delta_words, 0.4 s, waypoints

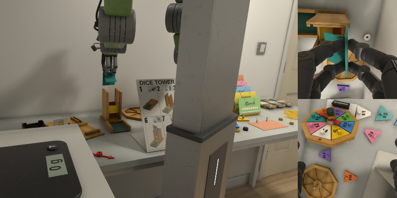R 293 147 1322, 13 94 31, 65 16 -75, 126, tips 18 -74 147, 18 74 147, -18 74 147, -18 -74 147. L -187 208 1221, -3 99 10, -46 -11 88, 0, tips 19 5 147, 18 -9 146, -18 -8 147, -18 6 146. Base. Camera 460, 2 26 96, 100 -6 0

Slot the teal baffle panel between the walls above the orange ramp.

R near 1i500500500m500500500 L right 6 down 8 away 6 tipnear 6 cw 2 tipright 1 open 1t500482490i500525486m500525486r500478487
